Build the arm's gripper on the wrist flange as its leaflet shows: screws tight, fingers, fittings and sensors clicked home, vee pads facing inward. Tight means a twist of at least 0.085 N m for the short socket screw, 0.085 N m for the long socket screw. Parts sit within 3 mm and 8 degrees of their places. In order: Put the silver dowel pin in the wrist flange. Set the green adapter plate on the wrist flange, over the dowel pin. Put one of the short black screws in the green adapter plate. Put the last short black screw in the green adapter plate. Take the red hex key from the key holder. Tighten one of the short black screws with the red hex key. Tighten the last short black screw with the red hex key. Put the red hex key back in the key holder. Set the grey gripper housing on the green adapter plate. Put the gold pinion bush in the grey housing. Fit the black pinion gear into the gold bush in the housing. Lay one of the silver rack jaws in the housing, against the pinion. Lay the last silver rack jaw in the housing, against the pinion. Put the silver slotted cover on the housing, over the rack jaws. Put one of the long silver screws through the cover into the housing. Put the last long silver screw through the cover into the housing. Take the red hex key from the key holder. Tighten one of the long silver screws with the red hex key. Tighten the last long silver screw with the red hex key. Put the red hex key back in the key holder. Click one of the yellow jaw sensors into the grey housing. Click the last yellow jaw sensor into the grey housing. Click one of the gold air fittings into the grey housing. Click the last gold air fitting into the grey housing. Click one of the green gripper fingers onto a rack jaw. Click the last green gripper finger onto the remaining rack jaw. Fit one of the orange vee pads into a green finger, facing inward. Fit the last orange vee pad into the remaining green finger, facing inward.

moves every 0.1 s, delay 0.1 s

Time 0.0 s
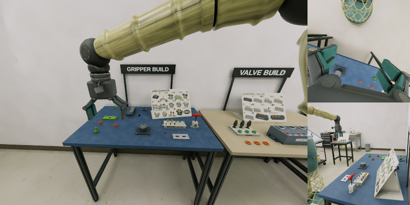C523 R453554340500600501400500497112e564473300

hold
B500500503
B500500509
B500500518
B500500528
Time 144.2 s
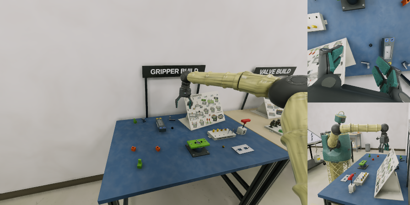C523 R551587438500600500401500514090e610527336

R440510508500483501500e463506522
R443519508500484501500e465510521
R449532507501486500500e469515520
R457542505501489500500e475520518
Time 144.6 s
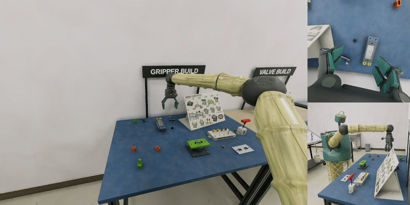C523 R526593442500600500401500489090e594531346

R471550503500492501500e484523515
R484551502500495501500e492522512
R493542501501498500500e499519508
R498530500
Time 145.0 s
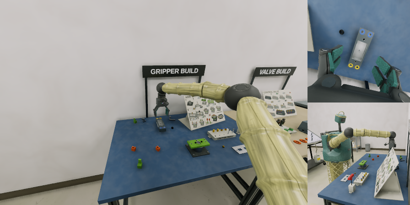C523 R514611443500600499402500478090e589539350

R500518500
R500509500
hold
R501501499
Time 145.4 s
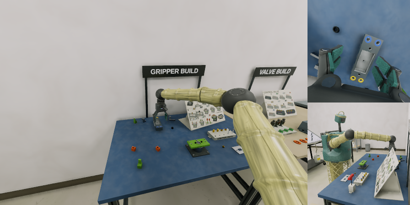C523 R514621443501600500402501478090e589543352

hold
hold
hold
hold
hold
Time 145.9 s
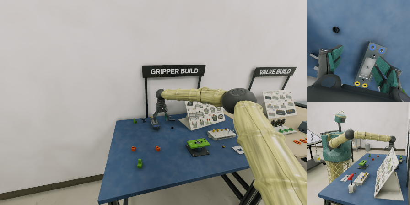C523 R514621443500600500402500478090e589543352

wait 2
R488495506
R475491512500501500500
R469494514
R473500512500501500500e472509509
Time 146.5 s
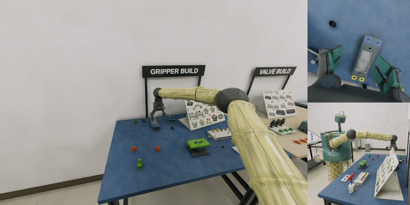C523 R507619446500600500402500479090e583543353

R485504507
R496506503
R499504500
hold
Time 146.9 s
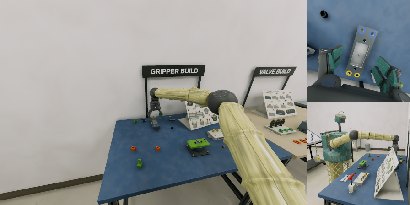C523 R501621449500600500402500479090e575546356

hold
hold
hold
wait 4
R500509500500501500484
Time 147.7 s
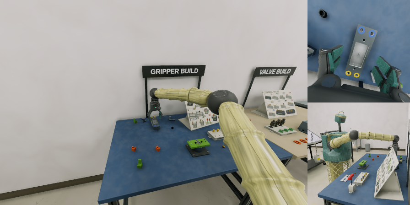C523 R501621449500600500402500479090e575546356

R500519500
R500522500
R500518500e501510503
R500511499e502507502
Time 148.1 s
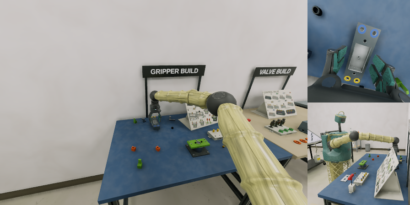C523 R501628449500600500402500480074e575549357

R500507499e501504501
R499503500e499502501
hold
R499499500
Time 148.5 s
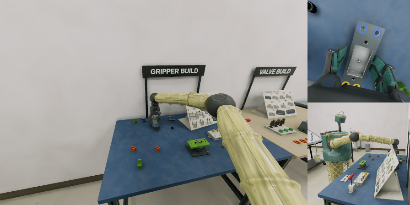C523 R501631449500600500402500480074e575550358

R500499500500500500460
R500499500500500500460
R499500499500500500460
R500500499500500499490
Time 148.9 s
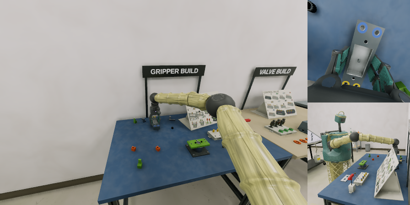C523 R501631449500600500402500480056e575550358

R501500500500500500490
R501500500500500500490
hold
hold
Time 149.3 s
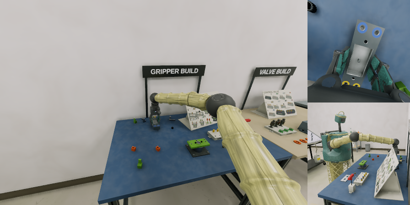C523 R501631449500600500402500480056e575550358

hold
hold
R502486497500499500500
R505471493500496500500
R515460480500490500500e527477487
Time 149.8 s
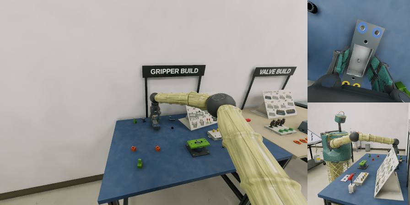C523 R502630448500600500402500479056e576549357

R527458466500483500500e545474481
R536466458500479500500e556476475
R540476454499477500500e558483473
R540485452499475500500e558489471
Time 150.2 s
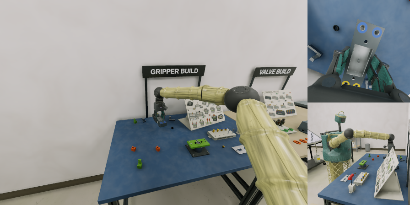C523 R514614433500600501412501453056e600537346

R540488452499475500500e556494470
R540488452499476500500e554497468
R541489451498476500500e553500466
R542489451499475500500e552503463
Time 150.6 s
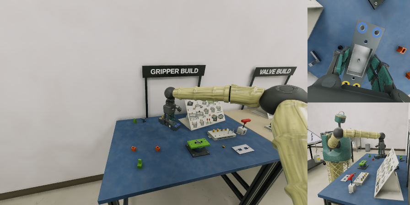C523 R530610415500600501432501427056e619536335

R541489451499475500500e550505461
R540489451499475500500e548509460
R540489451499475500500
R540490451499475500500
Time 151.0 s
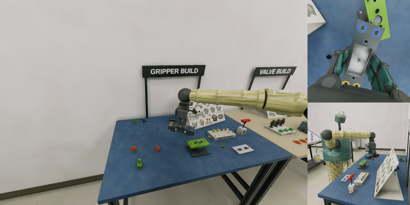C523 R549607393500600501465501406056e642538318

R540492452499475500500
R539495453499475500500e540522454
R535498457499478500500e534525458
R527505467499483500500
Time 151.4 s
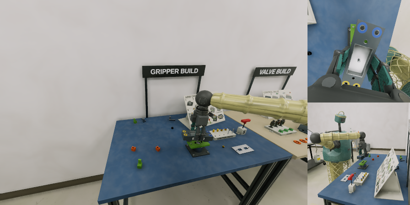C523 R568605370500600502507502400056e665549293

R516509479499490500500
R507509490499495499500
R501506497
hold
